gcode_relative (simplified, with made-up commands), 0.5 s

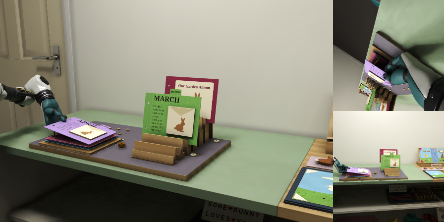R 344 -366 74, -47 -88 -2, -9 8 -99, 0, tips 18 38 125, 24 51 125, 8 49 124, -10 43 56, -21 38 54. Base. Camera -805 -976 400, 95 20 -23, 20 -98 -1

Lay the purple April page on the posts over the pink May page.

G91 G1 X-0.5 Y-0.9 Z-6.1 A1.1 B0.4 C0.0 S0.4
